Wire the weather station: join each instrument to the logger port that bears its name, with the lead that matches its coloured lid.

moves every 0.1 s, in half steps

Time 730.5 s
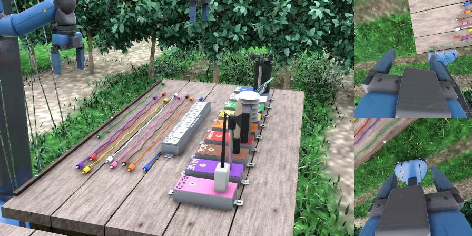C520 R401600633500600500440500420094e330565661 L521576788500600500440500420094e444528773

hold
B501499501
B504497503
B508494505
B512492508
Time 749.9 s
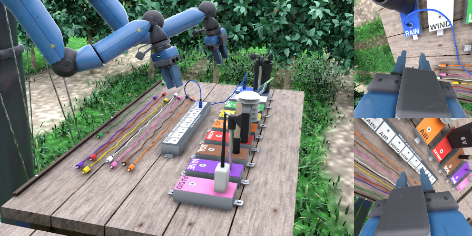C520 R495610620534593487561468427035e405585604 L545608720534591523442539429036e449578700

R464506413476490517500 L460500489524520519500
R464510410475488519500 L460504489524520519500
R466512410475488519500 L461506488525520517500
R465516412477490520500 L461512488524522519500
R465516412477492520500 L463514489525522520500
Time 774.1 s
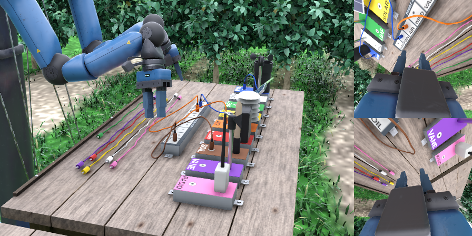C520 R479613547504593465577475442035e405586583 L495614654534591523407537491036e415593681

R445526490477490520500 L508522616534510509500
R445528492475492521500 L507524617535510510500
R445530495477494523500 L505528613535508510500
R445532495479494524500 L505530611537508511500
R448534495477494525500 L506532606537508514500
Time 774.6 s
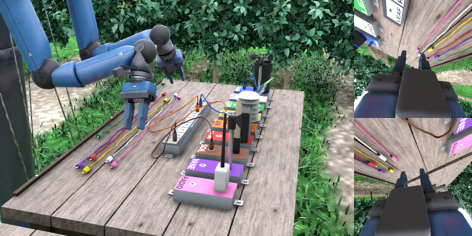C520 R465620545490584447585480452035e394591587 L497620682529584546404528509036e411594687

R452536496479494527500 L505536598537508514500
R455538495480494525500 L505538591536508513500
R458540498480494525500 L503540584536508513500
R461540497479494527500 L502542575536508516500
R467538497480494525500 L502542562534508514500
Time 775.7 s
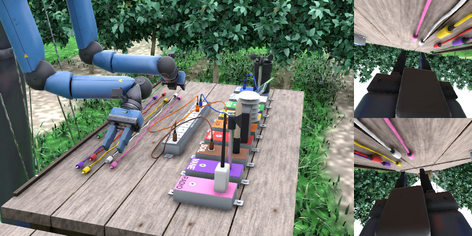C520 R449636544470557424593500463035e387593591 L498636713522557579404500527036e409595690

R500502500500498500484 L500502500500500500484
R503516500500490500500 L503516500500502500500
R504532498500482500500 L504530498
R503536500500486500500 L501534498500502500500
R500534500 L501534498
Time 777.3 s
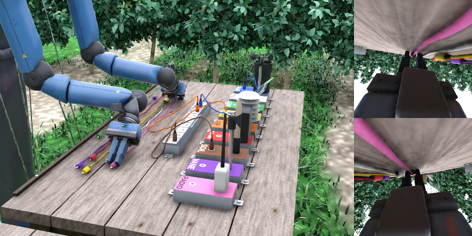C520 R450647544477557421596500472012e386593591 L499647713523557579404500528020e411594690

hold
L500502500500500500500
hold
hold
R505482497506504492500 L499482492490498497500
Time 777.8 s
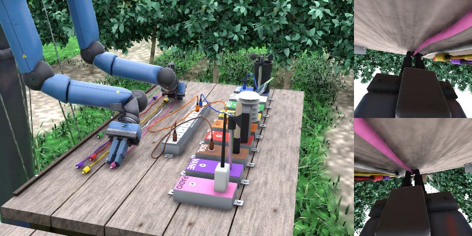C520 R450647544477557421596500472012e386593591 L499647713523557579404500528012e411594690

R512460491511508486500 L500462480481494492500
R518442486516512482500 L503442464475492490500
R524430483520516478500 L503432451469492488500
R529426479520518475500 L501432440467490487500
R533430475519518476500 L502436433467490487500
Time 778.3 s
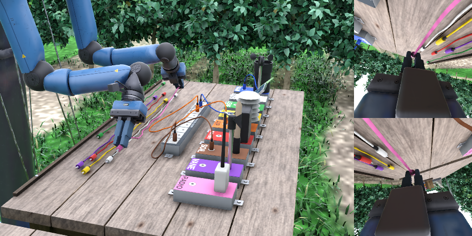C520 R456629539481574436590486458011e388593588 L500630700525575561403518518012e409595690

R538436471519516476500 L507440424467492487500
R543438468520516475500 L506444418466492488500
R544442466520518475500 L505448410466490488500
R546446465520518475500 L504452404466490488500
R548450464520516475500 L505458400466490488500
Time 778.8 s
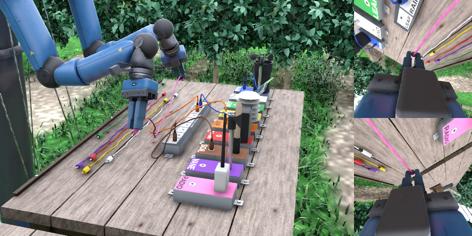C520 R469613530492588454576476440011e400588581 L501615675531588537406533501012e415593686

R550454463521516476500 L505462397465490490500
R551462461523516475500 L504464394465488490500
R552468460521518473500 L504470391465488493500
R551474461523518475500 L503476390465488496500
R551482461523516475500 L500482390465488496500
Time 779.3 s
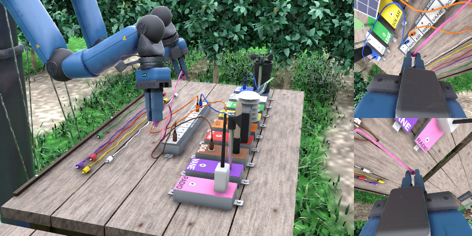C520 R482604520506596472561474425011e412579569 L502607648535593513409537481012e422590678

R550490463521516476500 L499488395467488497500
R548498464521518476500 L499494398467486500500
R547508466523518475500 L500502403466486501500
R543518468521518473500 L499510408466488501500
R541528471521518473500 L498522415466486501500
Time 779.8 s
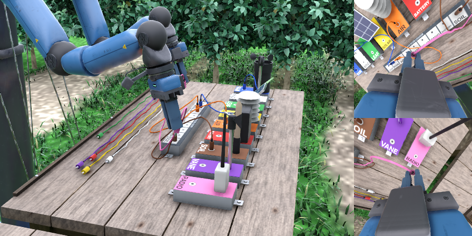C520 R496606510528596492539481410012e416572558 L501607618535593486414526457012e425588672

R537538473523516475500 L499532423468486502500
R533548475523516475500 L498544435468486502500
R529560479523518475500 L499556443468486502500
R522570485521518476500 L500568454468486502500
R516576490519518476500 L500574467469486504500
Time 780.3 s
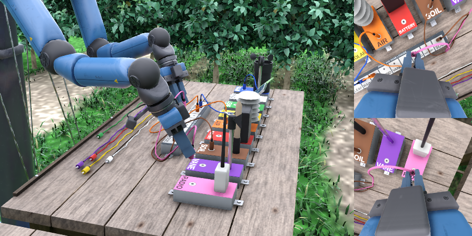C520 R505622503549587505520495402012e414570551 L501622601536586463420507440012e421589673

R508568496515514481500 L499566482475490503500
R501550498511510486500 L499548492482492501500
R499526502 L498528499
R498510503
hold
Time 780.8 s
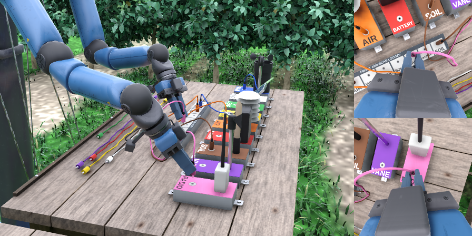C520 R505631503557582508513500401011e412571550 L501630599537582456423500436012e418591676

hold
hold
hold
R500512500 L499514502
R499524502 L499526502
R499522502 L499524502
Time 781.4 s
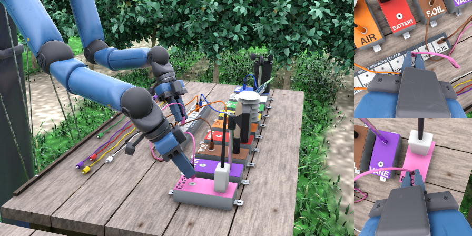C520 R505633503557582508514500401011e412570550 L501633599537582456423500436012e418591676

R500516500 L500518500
R500518500502500501500 L499520502
R499524502 L499524502502500501500
R499528502502500504500 L499530502505500504500
R496532502502500507500 L498534503507500508500
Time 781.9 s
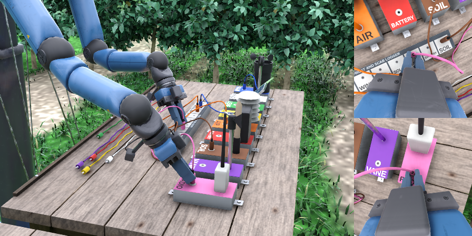C520 R505637503557581508514500401011e414567548 L501637600537582456423500436012e418591676

R496532502 L499534502
R498530503504500508500 L498532503507500508500
hold
R498526503 L498530503
R499512502500500503500 L499514502503500502500
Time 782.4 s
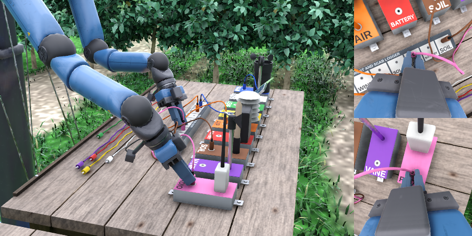C520 R505638503557582509514501401012e415566547 L501638599537582456423500436012e418591676

R500500500497500500500 L500498500500500500500
R500496500 L500494500500500500500
R500496500498500499500
hold
hold
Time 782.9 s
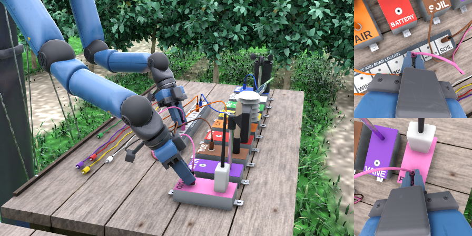C520 R505638503557582508514500401011e413569549 L501638599536582456423500436012e417591676

R500496500500500500512 L500494500500500497512
hold
hold
hold
hold
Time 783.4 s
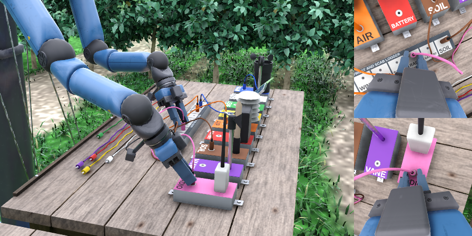C520 R505637503557582508514500401023e413569549 L501637599538581456423501436024e417591676

hold
R496488499498498503500 L498488506504502501500
R487462497491494508500 L493464515513506500500
R477440500484488513500 L489442530521510499500
R468426505480484520500 L485430544527512498500
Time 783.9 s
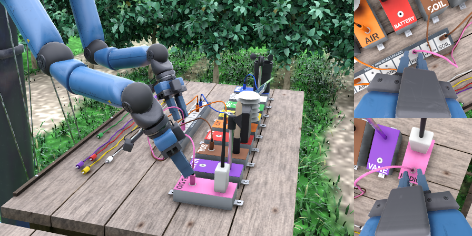C520 R503630503552585505519495402023e411572551 L500630603536585462421506440024e417591676

R460426512479482524500 L486428560530514498500
R458434521477482525500 L488436570532514498500
R456444527476482524512 L491450577532514498512
R454454533477482523500 L493460583532514498500
R452462536479482524500 L493470593534514499500
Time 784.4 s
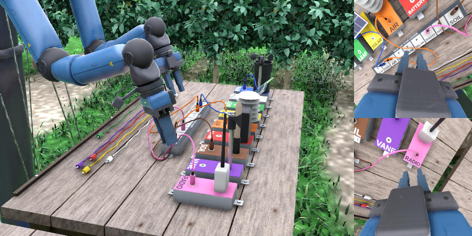C520 R492614508534594493535481408023e409577559 L497615620535592481414523454024e418591677

R451472540477482525500 L493478599534514499500
R450482544477482525500 L497488604534514499500
R450490547477482525500 L497494607534514502500
R449500549476482524500 L497502610535512504500
R449508549476482524500 L499508614536512503500
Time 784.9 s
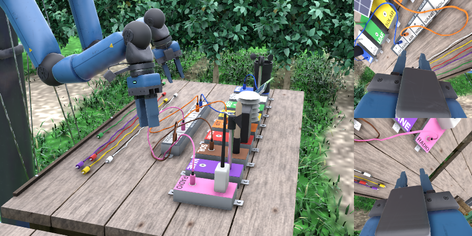C520 R477608521513596474557472423035e404584570 L495611651534594508409535477036e415593683

R449512549477482525500 L498512616535512504500
R452516548479482527500 L498516613535512507500
R453524550477484525500 L496520612537512508500
R453528550477484525500 L497524610537510508500
R453530547479484527500 L498526606535510510500
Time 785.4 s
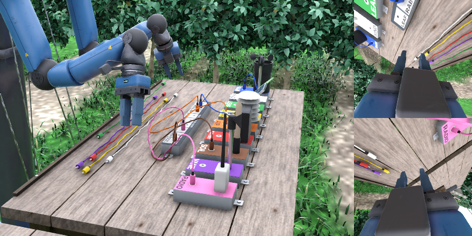C520 R464613533498590456574472439035e394591582 L495615678531590532406534497036e409595689

R457534545479484527500 L499530601537510511500
R459538542479484527500 L497532597537510511500
R461540540482484526500 L497536592536510513500
R462540539482484526500 L497538584536510513500
R466542537480486525500 L498540577536510513500
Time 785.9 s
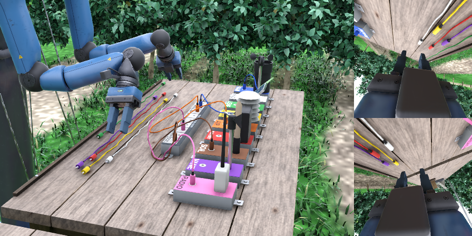C520 R453623545485577438588483456035e383594590 L495623705526578557403521515036e404595692

R470544532480486525500 L498542570536508513500
R471544528481486528500 L499544563536510513500
R477538523484488523500 L499540550530510511500
R484528513489490517500 L498530532521506509500
R491516505493494509500 L496518518513504506500
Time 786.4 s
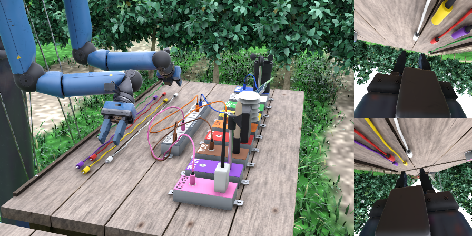C520 R445635553477559423596499471035e379595592 L494635722523559577404502527036e402596693

R496508502 L499506507506502502500
R499502502
hold
hold
R506516499502498501484 L502518497500500500484
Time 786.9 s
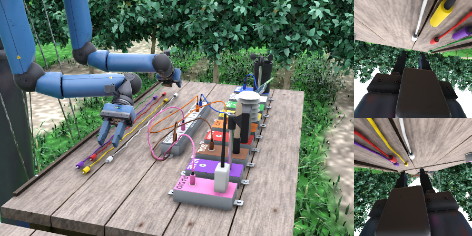C520 R444636554477558422596500472035e378595593 L494636723523557578404500528036e402596693

R508532496 L504534495
R505538497 L504536495
R503536500 L502534497500502500500
R500530503 L500530500
R499522502 L499522502
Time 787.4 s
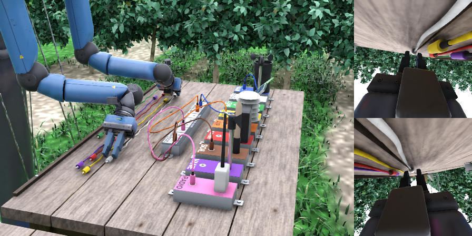C520 R446646553477558422596500472019e381594593 L495646722524557579404500529020e404595693

R500514500 L499514502
R500508500 L500508500
L500504500
hold
hold
R500500500500500500480 L500502500500500500480
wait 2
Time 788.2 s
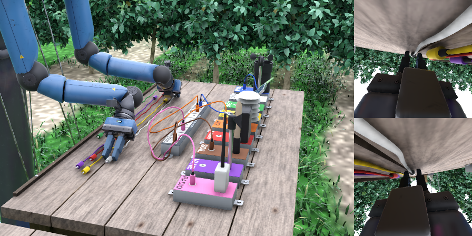C520 R445647553478558422596500473020e381594593 L495647722524557579404500529020e405595693

hold
hold
hold
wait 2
R506484505505502494500 L505484497491494498500
R513466513510504485500 L512464494484490495500
